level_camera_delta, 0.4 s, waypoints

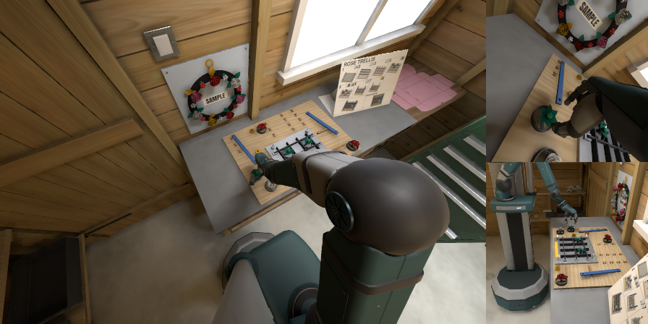R 79 696 322, 2 100 1, -22 -1 98, 27, tips 15 17 124, 15 77 126, 6 43 74. Base. Head 63 63. Camera 1585, 0 89 46, 100 0 0

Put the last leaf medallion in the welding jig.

R491513496499498500500t500500500i500500500m501500500 B500500500
